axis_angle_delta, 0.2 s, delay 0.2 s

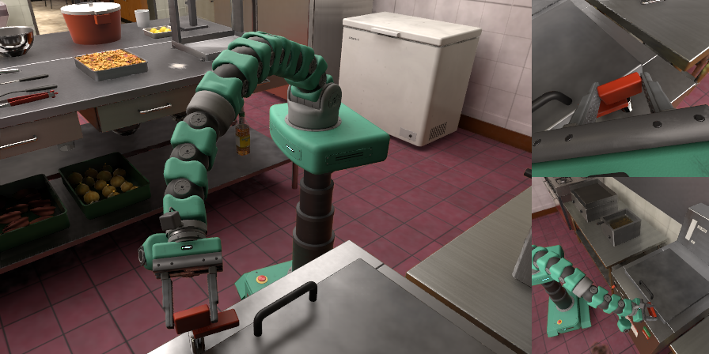R 584 689 977, 17 84 -51, 98 -20 0, 57. Camera 638 1161 1505, -30 -80 -51, -93 36 -1

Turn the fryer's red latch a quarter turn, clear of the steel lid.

position: -0.1 0.1 -0.1; rotation: -0.02 0.02 1.00 16.1; gripper: 4.7
